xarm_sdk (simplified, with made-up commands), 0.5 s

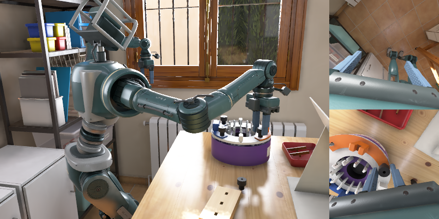R 412 -520 123, -2 -1 -100, -8 -100 1, 32. L 384 325 186, 0 0 -100, 0 -100 0, 110. Base. Camera -310 -1176 465, 46 85 -27, 88 -48 -3
right.set_servo_cartesian([412.0, -520.2, 123.5, 179.3, 1.1, -4.5])
right.set_gripper_position(247)
left.set_servo_cartesian([384.4, 324.5, 186.2, -180.0, 0.0, 0.0])
left.set_gripper_position(850)
base.move(0.0, 0.0, 0.0)

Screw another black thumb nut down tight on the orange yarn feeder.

right.set_servo_cartesian([412.2, -520.8, 123.5, 180.6, 1.0, 57.8])
left.set_servo_cartesian([384.5, 324.5, 186.1, -180.0, 0.0, 0.0])
base.move(-0.1, -0.1, 0.0)
